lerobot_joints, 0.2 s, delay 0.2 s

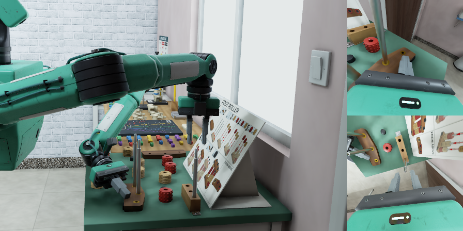R joints 110 31 -102 86 -73 91 -38, 643 -158 214, -1 -1 -100, 100 1 -1, 30. L joints 97 9 -131 127 -11 -62 -62, 443 -116 32, 57 -72 -39, -79 -62 -1, 0. Torso joints 499. Camera 499 -1319 523, 6 98 -20, 100 -6 3
{"right_j1.pos": 110.3, "right_j2.pos": 31.0, "right_j3.pos": -102.0, "right_j4.pos": 85.6, "right_j5.pos": -72.8, "right_j6.pos": 90.7, "right_j7.pos": -37.6, "right_grip.pos": 27, "left_j1.pos": 96.8, "left_j2.pos": 8.8, "left_j3.pos": -130.8, "left_j4.pos": 127.2, "left_j5.pos": -11.4, "left_j6.pos": -61.9, "left_j7.pos": -61.6, "left_grip.pos": 0, "t1.pos": 499.0}

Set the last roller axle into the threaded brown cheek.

{"right_j1.pos": 106.8, "right_j2.pos": 31.8, "right_j3.pos": -104.4, "right_j4.pos": 88.0, "right_j5.pos": -75.7, "right_j6.pos": 85.0, "right_j7.pos": -36.5, "right_grip.pos": 27, "left_j1.pos": 96.9, "left_j2.pos": 8.5, "left_j3.pos": -131.0, "left_j4.pos": 126.8, "left_j5.pos": -10.4, "left_j6.pos": -61.2, "left_j7.pos": -61.7, "left_grip.pos": 0, "t1.pos": 498.1}
